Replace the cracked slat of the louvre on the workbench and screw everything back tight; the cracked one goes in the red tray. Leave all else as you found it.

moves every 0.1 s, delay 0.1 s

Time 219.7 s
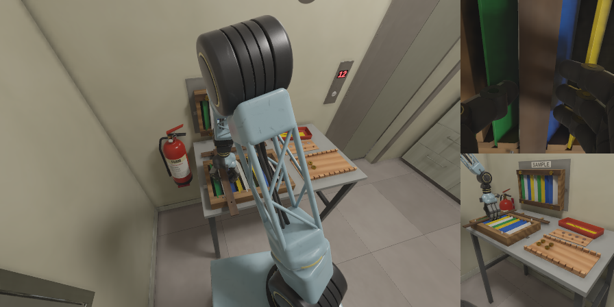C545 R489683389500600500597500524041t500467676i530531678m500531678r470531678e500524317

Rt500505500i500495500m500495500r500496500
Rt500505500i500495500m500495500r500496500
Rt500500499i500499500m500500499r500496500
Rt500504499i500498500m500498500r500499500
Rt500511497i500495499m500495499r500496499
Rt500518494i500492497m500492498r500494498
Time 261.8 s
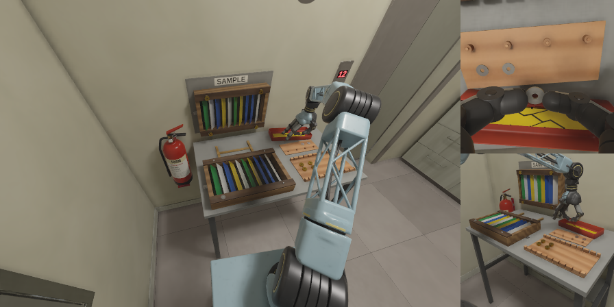C545 R611673468500600500401500488015t500478658i530600673m500516660r470605672e585565362

R458489486499499500500
R448494483499498500500
R441498480
R437499479500498500500
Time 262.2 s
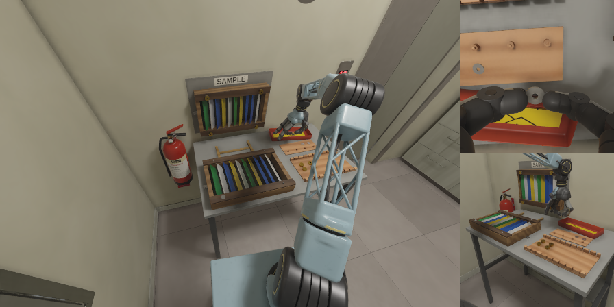C545 R589670461500600500401500487015t500478658i530600673m500516660r470605672e577554358

R435499478
R435499478500498501500
R436500478
R436500479499498501500
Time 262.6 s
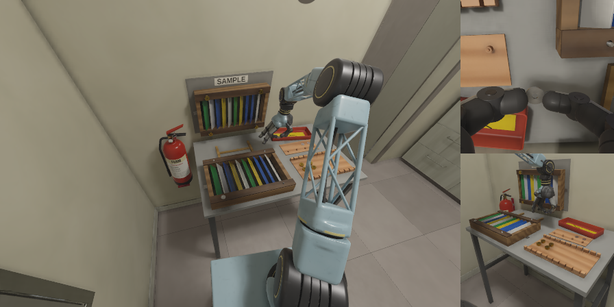C545 R566670454500600501401500484015t500478658i530600673m500516660r470605672e565544352

R436500479499498500500
R436500479
R436500478500498500500
R436499478
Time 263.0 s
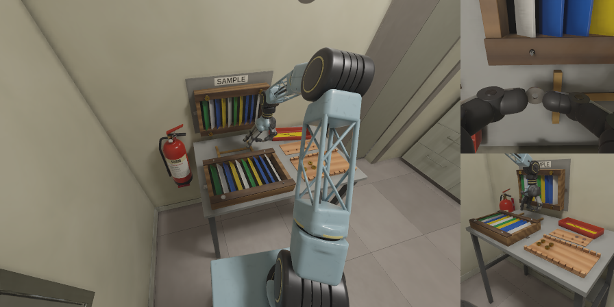C545 R537670445501600501402501482015t500478658i530600673m500516660r470605672e554538349

R436500478499498501500
R436499479
R436500479499498501500
R435500478500498500500
